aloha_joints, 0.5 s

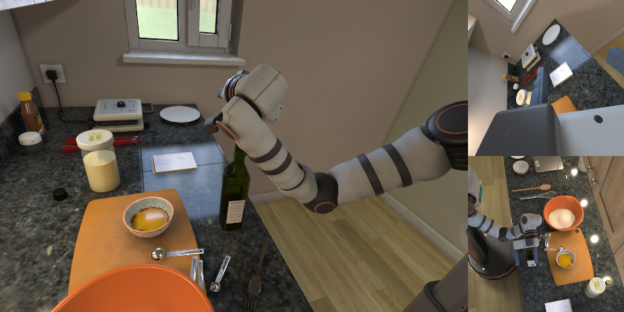R joints 41 14 96 -56 -101 72, 446 -445 338, 13 -92 -36, -90 4 -43, 96. Torso joints 870. Camera 552 118 532, -22 -82 -54, -98 19 11
[0.719, 0.245, 1.671, -0.975, -1.767, 1.253, 1.00, 0.870]

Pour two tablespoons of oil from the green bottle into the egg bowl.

[0.624, -0.040, 1.452, -1.268, -1.738, 1.243, 1.00, 0.870]
